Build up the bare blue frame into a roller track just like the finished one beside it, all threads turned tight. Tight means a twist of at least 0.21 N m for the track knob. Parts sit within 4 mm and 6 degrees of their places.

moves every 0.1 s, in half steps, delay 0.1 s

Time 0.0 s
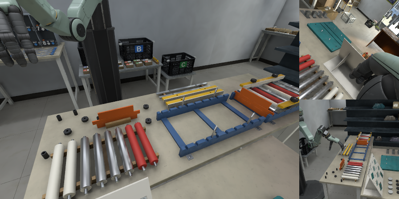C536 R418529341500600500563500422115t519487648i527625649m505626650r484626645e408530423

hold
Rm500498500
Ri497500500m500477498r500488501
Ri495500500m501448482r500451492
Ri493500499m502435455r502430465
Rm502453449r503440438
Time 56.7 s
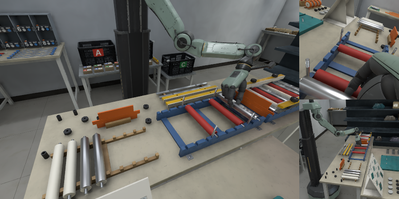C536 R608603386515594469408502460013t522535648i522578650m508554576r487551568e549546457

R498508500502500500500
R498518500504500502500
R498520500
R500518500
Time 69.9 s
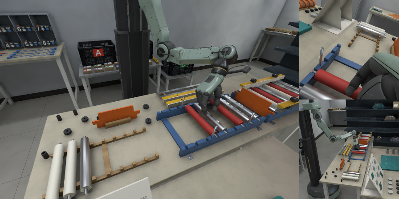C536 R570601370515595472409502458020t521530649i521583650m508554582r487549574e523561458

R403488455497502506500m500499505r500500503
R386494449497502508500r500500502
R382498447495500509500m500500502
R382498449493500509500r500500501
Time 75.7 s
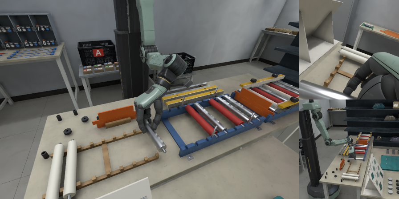C536 R504599340504593464409489461012t521534648i525578650m508554576r487552567e499566456

R620500554507500485500
R612506551507500487500
R591512541505498489500
R561518528503498492500t507530489
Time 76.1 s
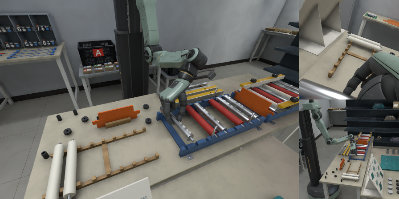C536 R530600352512594468408498461012t521534648i525578650m508554576r487552567e505566458

R532518515504500496500
R513510505
hold
R500498500500500498500
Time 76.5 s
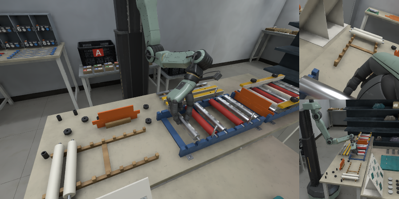C536 R536603355514594469408501461013t524534648i525578650m508554576r487552567e507566459

hold
hold
R496510502504500502500
R494520505508500501500
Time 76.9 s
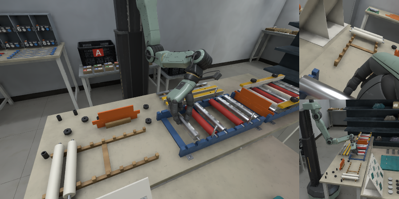C536 R536603355515594469408502461013t524534648i525578650m508554576r487552567e507566459

R496522504
R500520502
R500518500
R500514500
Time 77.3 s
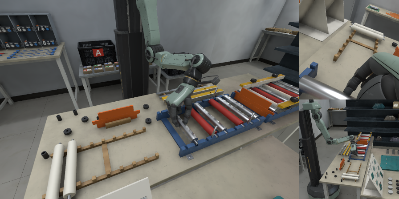C536 R536608356514595472408503461013t524534648i525578650m508554576r487552567e507566459

R500508500
hold
hold
R500500502t503523493i500476491
Rt501508498i499492498
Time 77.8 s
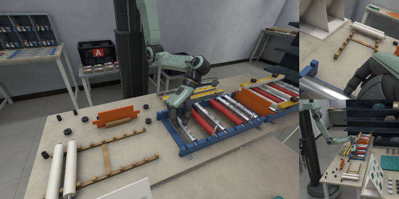C536 R536610356514595472408503461013t524534648i525578650m508554576r487552567e507566459

Rt500499500i501500500
R500500500i501500500
Rt501499500i501500500
Ri500501500
Rt501498500i501502500
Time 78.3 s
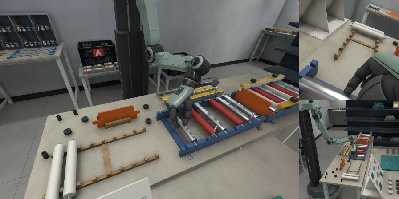C536 R536609356514595472408503461016t524532649i524580651m508554576r487552567e507566459

Rt500497500i500503500
hold
Rt498499500i498501500m500499504r500498503
R500498500t497500500i497500499m500499507r500497507
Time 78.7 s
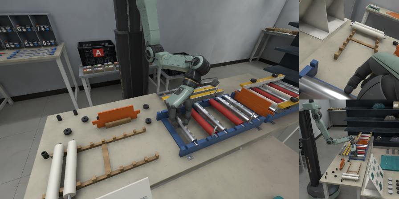C536 R536610356514595472408503461020t524529649i525583651m508554576r487552567e507566459

R500488500t497501500i497500499m500500507r500497508
R500476500t497501500i497500500m500500507r500498508
R500464500i498500500m500500507r500499506
R496460498500500502500
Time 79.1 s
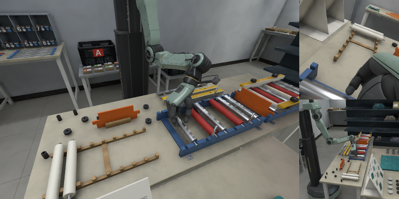C536 R536606356514595472408503461019t520530649i521583650m508553585r487548577e507566459

R473466489498500504500
R445478475497500506500m499500502
R414490460497500506500
R393498450495500509500
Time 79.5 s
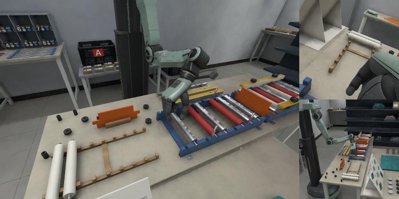C536 R527599352511595471408499460019t520530649i520583650m508553589r487548579e506566458

R384502445493500511500
R382502445493500511500
R382502447493500511500
R382502447493500511500
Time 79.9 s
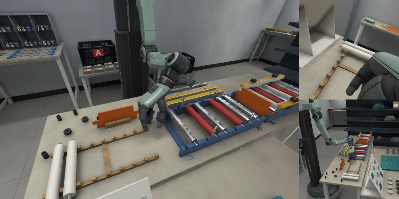C536 R502600340505594468409491460019t520530649i520583650m508553590r487548579e500566455

R382502445493500511500
R382504445493502511500
R382506445493502511500
R384506445493500511500
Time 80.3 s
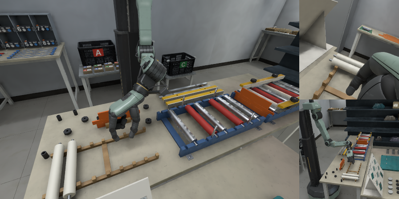C536 R476601328498593464409483461019t520530649i520583650m508553590r487548579e494564450

R384508447493500511500
R384510447491500511500
R393514450491500511500
R405516457493500511500
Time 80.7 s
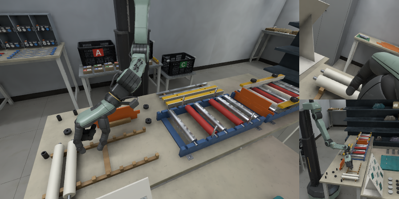C536 R450603316492591460411475462019t520530649i520583650m508553590r487548579e487561441

R431518469495500509500
R456518480
R481512490
hold
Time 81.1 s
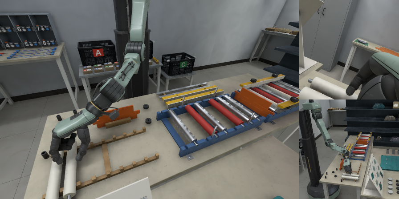C536 R436606310488590458413470462019t520530649i520583650m508553590r487548579e481556434

hold
hold
R500510502
R500520502500502502500
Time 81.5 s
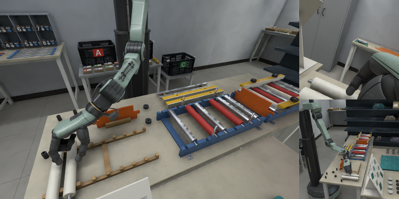C536 R436607309487589457413470462019t520530649i520583650m508553590r487548579e481556434

R500524502
R500524500
R500522500
R500514500
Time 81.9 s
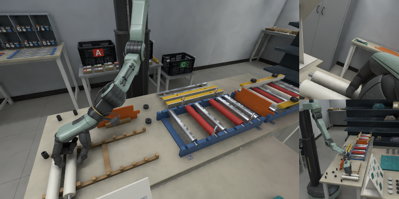C536 R436612310486589457412469463019t520530649i520583650m508553590r487548579e481556433

R500508502
hold
hold
hold
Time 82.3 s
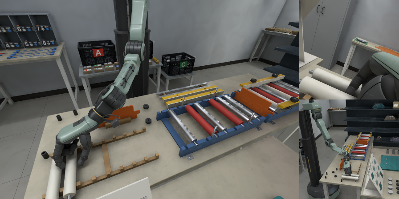C536 R436613310486589457412469463019t520530649i520583650m508553590r487548579e481555432

Rt500503500i500497500
Rt500505500i500495500
hold
Rt500501500i499500500
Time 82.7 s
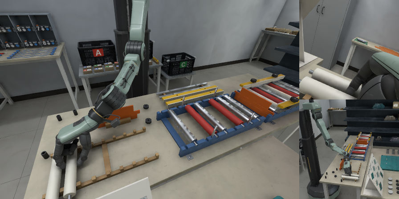C536 R436613310486589457412469463015t520533649i520581650m508553590r487548579e481555432

Rt501510497i502489497m500500498r500500499
Rt502521493i504478493m500500496r500500497
Rt502530490i505470489r500500496
Rm500500496
R500496500t502528490m500500496r500500497
R500490500t503528490r500500497
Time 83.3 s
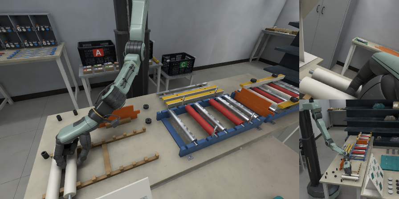C536 R436614310486589457412469463012t520535648i520579650m508553585r487548576e481555432

R500478500m500500496r500500497
R500468500m500500496r500501497
R508460503r500501497
R521450510m500500497r500501497
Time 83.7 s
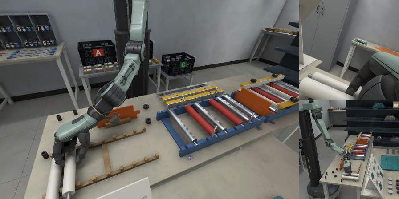C536 R436610310486589457412469463012t519535648i520579650m508553580r487548572e481556433

R542444518500500498500m500501497r500501497
R565446530502500496500
R588450540503500494500
R603456546503500494500m500500499r500502499
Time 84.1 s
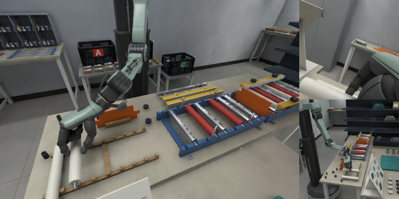C536 R445598314488590458412470463012t519535648i520579650m508554577r487550568e484559439

R609462547503500494500
R613468549503500492500
R615472549503498492500
R614478551503498494500
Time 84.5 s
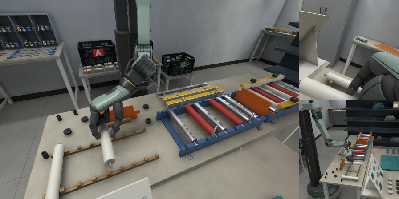C536 R468590324492591459410476463012t519535648i520579650m508554576r487552567e492563447

R614480551505500493500
R616484551505500491500
R618486551503500492500
R618490551503500494500
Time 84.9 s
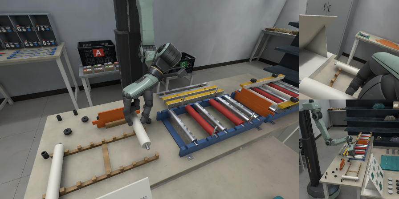C536 R494585336497592461410481462012t519535648i520579650m508554576r487552567e498565453

R618492551505500493500
R618492553505500491500
R618494553505500491500
R618498551503498492500
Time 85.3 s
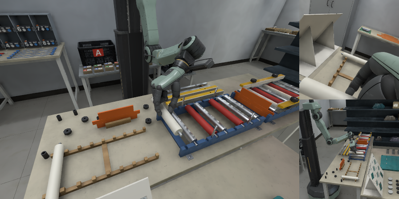C536 R519584347502593463409486462012t519535648i520579650m508554576r487552567e506565455

R618502551503498492500
R616508551505500493500
R616514551505500493500
R618520551503500492500
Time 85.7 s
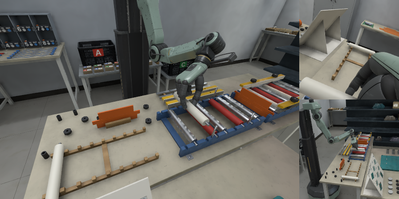C536 R545584359506594465408492461012t519535648i520579650m508554576r487552567e515563456

R613528549503500492500
R609536545505498491500
R599544542505498491500
R584548536503500494500
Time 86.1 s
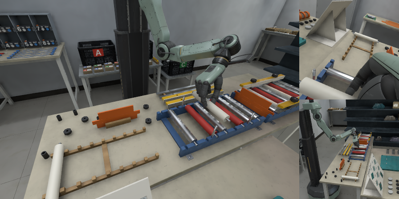C536 R569590369511594467408497461012t519535648i520579650m508554576r487552567e525560457

R559548524501500494500
R534544515
R515530507
R504512502
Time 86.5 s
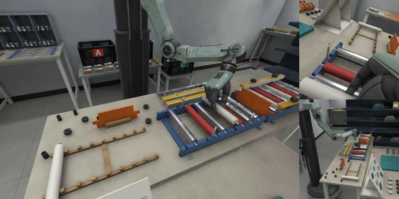C536 R583601375514594469408501461012t519535648i520579650m508554576r487552567e531558458

hold
R500498500
R500498500
hold
R498500500
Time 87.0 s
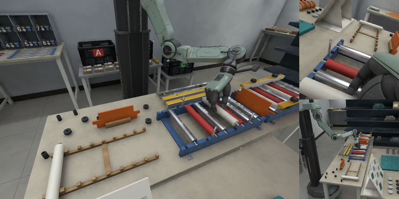C536 R584603376515594469408502461012t519535648i520579650m508554576r487552567e531557458

R500508500500502500500
R500518502500504500500
R500520502
R500520500
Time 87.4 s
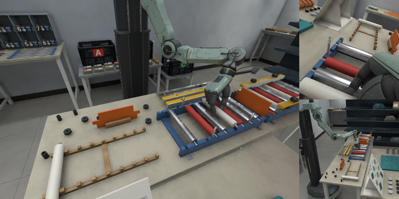C536 R584605376514594469407502462012t519535648i520579650m508554576r487552567e532557458

R500518500
R498514500
R498508500
hold
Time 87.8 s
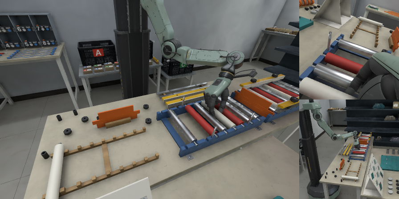C536 R584609376514594469407501462012t519535648i520579650m508554576r487552567e532557458

hold
R500500500t503521493i503478493
Rt501507498i501492498
Rt500499500i500501500
hold
Ri500501500
Rt500499500
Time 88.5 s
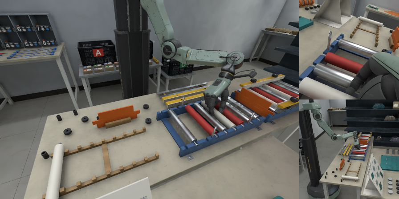C536 R584609376514594468407502462015t519533648i520581650m508554576r487552567e531557458

Rt500498500i500501500
Ri500502500
R500498500
R500488500
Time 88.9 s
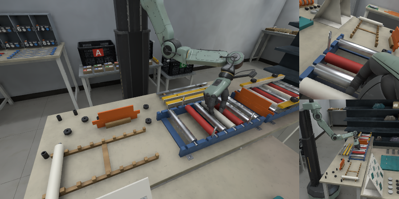C536 R584609376514594468407502462017t519532648i520582650m508554576r487552567e531557458

R500476500
R500466500t500499500i500499500m500499506r500498505
R494460499m500498509r500497508
R471464487t500499500m500499510r500497508
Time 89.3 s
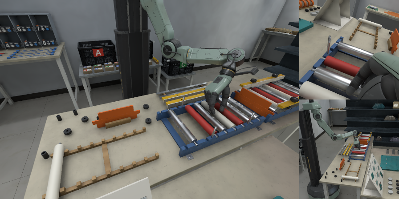C536 R584605376514594469407502462018t519531648i520583650m508553577r487551568e531557458

R441476474500500504500m500498505r500499506
R411486459499500506500m500500503r500500505
R388490449497500506500m500500503
R378494446497500506500r500500502
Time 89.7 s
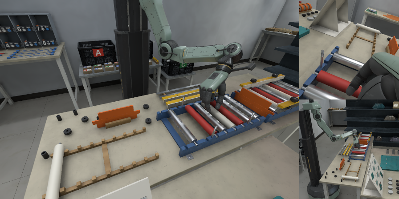C536 R572599370512594468407500462017t519530648i520582650m508551586r487549578e525560457

R376498448495500509500m500501502
R378498448495500509500m500501502
R380498446497500508500m500501501
R378500446497500508500
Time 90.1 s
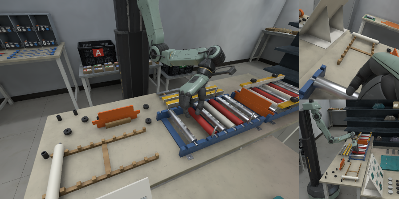C536 R545598358508594466408494462018t519530648i520582650m508552589r487549579e513564458

R378502446495500509500
R378502446495500507500
R378502446495500507500
R378502444495500509500
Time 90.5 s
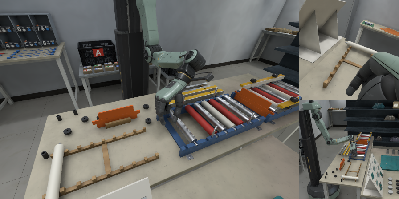C536 R518598346504594465408489461018t519530648i520582650m508552589r487549579e504566457

R378504446495502509500
R378504446495502509500
R378506444497500508500
R380506444495500509500
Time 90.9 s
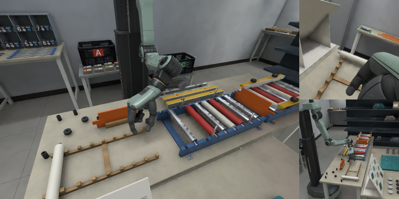C536 R491599334499593463409483462018t519530648i520582650m508552589r487549579e497566454

R378508446495500509500
R378510446495500509500
R380510446495500507500
R380510444495500507500
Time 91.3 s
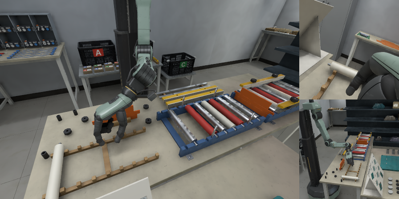C536 R464600322494592461410477462018t519530648i520582650m508552589r487549579e490563446

R380512444497500508500
R388516449497500508500
R399516454495500507500
R424516465
